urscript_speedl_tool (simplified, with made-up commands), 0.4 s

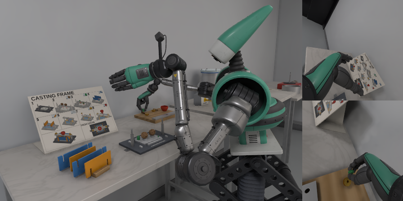R -70 385 1490, -1 100 1, -100 -1 5, 7, tips 15 35 124, 24 56 126, 6 58 125, -10 41 58, -21 40 53. L -99 82 844, -43 23 87, 87 -14 47, 96, tips 15 12 123, 21 -106 124, 4 -106 125, -13 -107 122, -28 -104 102. Base. Camera 455, -1 21 98, 100 4 0

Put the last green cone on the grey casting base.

right: speedl(in_tool([0.205, -0.047, -0.068, -0.01, 0.01, -0.68]), a=5)
right: rq_move(255)
right: set_thumb([0.000, 0.000, 0.000])
right: set_index([0.000, 0.000, 0.000])
right: set_middle([0.000, 0.000, 0.000])
right: set_ring([0.000, 0.002, -0.004])
right: set_little([-0.001, 0.002, -0.004])
left: speedl(in_tool([0.000, 0.000, 0.000, 0.00, 0.00, 0.00]), a=5)
left: rq_move(0)
left: set_thumb([0.000, 0.000, 0.000])
left: set_index([0.000, 0.000, 0.000])
left: set_middle([0.000, 0.000, 0.000])
left: set_ring([0.000, 0.000, 0.000])
left: set_little([0.000, 0.000, 0.000])
set_base([0.000, 0.000, 0.000])
